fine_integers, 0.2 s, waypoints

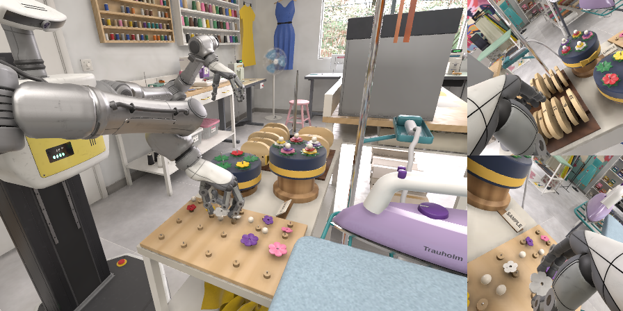R 587 16 80, 0 0 -100, 98 18 0, 35, tips 14 24 134, 26 74 136, 7 75 135, -11 45 63. L 402 501 270, 0 0 -100, -100 0 0, 104, tips 9 10 133, 25 -112 135, 6 -113 135, -11 -113 131. Base. Camera 831 -468 452, -36 85 -38, 93 37 -5
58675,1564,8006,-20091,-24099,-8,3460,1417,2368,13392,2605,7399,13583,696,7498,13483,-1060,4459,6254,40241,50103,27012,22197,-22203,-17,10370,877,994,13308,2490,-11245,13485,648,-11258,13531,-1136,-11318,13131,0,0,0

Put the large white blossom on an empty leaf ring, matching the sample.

57077,5564,11019,-19561,-24531,18,1993,1518,3476,13192,2506,6608,13384,691,7121,13384,-1060,4559,6054,40248,50171,26975,22203,-22208,-3,10370,877,992,13309,2491,-11246,13485,648,-11257,13531,-1139,-11318,13131,-8,1,-2
